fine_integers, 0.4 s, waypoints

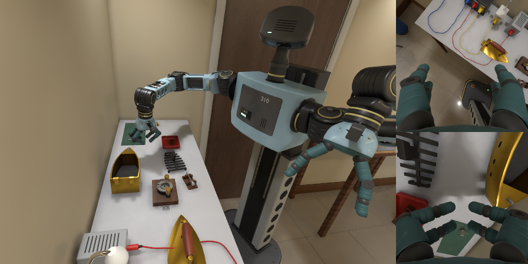R 451 -294 85, -1 -8 -100, 100 5 -1, 18, tips 18 -17 109, 19 17 109, -19 17 109, -19 -17 109. L 316 375 318, 43 8 -90, 26 -96 4, 112, tips 19 66 131, 19 -66 131, -19 -66 131, -19 66 131. Base. Camera 720 496 583, -51 -73 -46, -84 53 10
45132,-29434,8490,21292,22375,-976,1812,1846,-1711,10876,1857,1721,10896,-1857,1686,10916,-1857,-1698,10914,31574,37534,31780,-30102,-4188,-6916,11170,1857,6611,13104,1857,-6614,13101,-1857,-6614,13101,-1857,6615,13101,0,0,0

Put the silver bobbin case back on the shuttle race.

46855,-39316,8463,12425,27977,-488,1793,1845,-1756,10891,1857,1714,10849,-1857,1764,10868,-1857,-1694,10874,31579,37546,31772,-30101,-4193,-6899,11170,1857,6612,13103,1857,-6616,13100,-1857,-6616,13100,-1857,6616,13100,5,6,4
